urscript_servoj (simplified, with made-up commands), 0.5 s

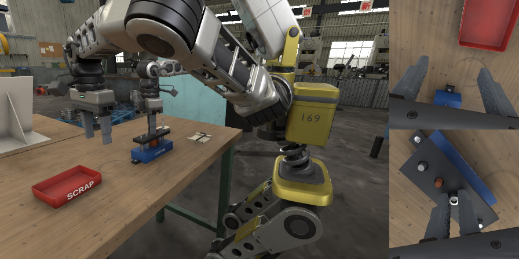R joints 106 -17 -101 57 -68 86 17, 425 151 944, 0 -1 -100, -82 57 0, 12. L joints -32 125 30 95 119 -81 -75, 432 371 993, 0 0 -100, 99 -12 0, 64. Torso joints 338. Base. Camera 4 704 1181, 39 -86 -32, -91 -42 2
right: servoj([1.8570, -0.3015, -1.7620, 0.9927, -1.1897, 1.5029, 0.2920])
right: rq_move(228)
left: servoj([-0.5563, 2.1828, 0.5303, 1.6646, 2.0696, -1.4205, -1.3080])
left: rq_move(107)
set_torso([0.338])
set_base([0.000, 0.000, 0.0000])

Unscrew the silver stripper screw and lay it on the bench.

right: servoj([1.8010, -0.2870, -1.6746, 1.0037, -1.2972, 1.5480, -0.8652])
right: rq_move(255)
left: servoj([-0.5574, 2.1836, 0.5306, 1.6637, 2.0700, -1.4202, -1.3084])
set_base([0.000, 0.000, 0.0001])
